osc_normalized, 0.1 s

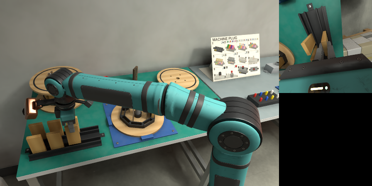R 630 331 122, 1 0 -100, -94 35 -1, 13. Camera 38 474 728, 61 -51 -60, -61 -79 5

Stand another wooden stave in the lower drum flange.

[0.013, -0.122, 0.072, 0.005, 0.004, -0.030, 1.00]
